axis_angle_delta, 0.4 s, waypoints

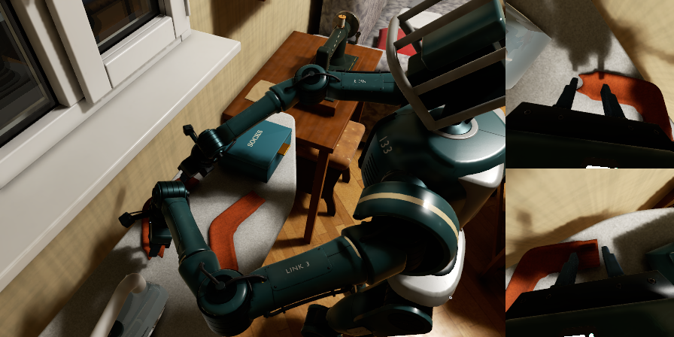R 625 66 921, 49 -8 -87, -22 -97 -4, 44. L 576 315 922, 31 19 -93, 61 -79 4, 44. Base. Camera 117 649 1762, 30 -60 -74, -89 -45 0

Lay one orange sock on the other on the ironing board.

right position: 1.2 -0.6 -3.2; rotation: 0.15 -0.42 -0.89 1.1
left position: 0.8 0.6 -3.3; rotation: 0.00 0.00 1.00 0.5
